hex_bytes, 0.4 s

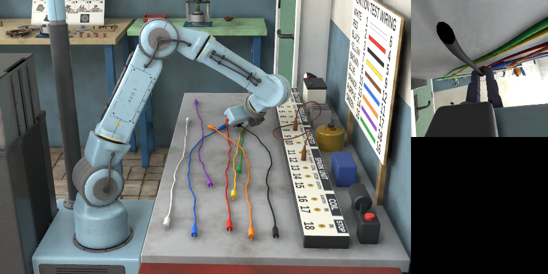R 92 573 1510, -41 68 60, -82 0 -57, 10. Base. Camera 597, 0 38 93, 100 1 0

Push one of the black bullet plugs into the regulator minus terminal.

68478D6CA7EBA76635EB3800800800
